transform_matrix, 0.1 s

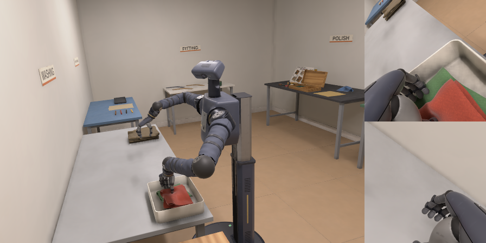R 477 -329 223, 0 0 -100, 100 0 0, 52, tips 15 13 124, 21 80 125, 4 80 125, -13 80 121, -28 83 109. L 359 132 47, 0 5 -100, -15 99 5, 44, tips 15 -16 124, 21 -76 125, 4 -76 125, -13 -76 121, -27 -78 110. Base. Camera 421 1456 835, -11 -95 -29, -99 14 -8
right matrix: 0.001 1.000 0.000 0.477 1.000 -0.001 0.002 -0.329 0.002 0.000 -1.000 0.223; gripper: 0.052; thumb: 0.015 0.013 0.124; index: 0.021 0.080 0.125; middle: 0.004 0.080 0.125; ring: -0.013 0.080 0.121; little: -0.028 0.083 0.109
left matrix: -0.989 -0.146 0.002 0.359 -0.146 0.988 0.047 0.132 -0.009 0.047 -0.999 0.047; gripper: 0.044; thumb: 0.015 -0.016 0.124; index: 0.021 -0.076 0.125; middle: 0.004 -0.076 0.125; ring: -0.013 -0.076 0.121; little: -0.027 -0.078 0.110
base: 0.000 0.000 0.000

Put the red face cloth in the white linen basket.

right matrix: 0.000 1.000 -0.001 0.477 1.000 0.000 0.004 -0.328 0.004 -0.001 -1.000 0.223; thumb: 0.015 0.014 0.124
left matrix: -0.989 -0.146 0.002 0.359 -0.146 0.988 0.047 0.133 -0.009 0.046 -0.999 0.048; gripper: 0.043; thumb: 0.015 -0.018 0.124; little: -0.028 -0.078 0.109
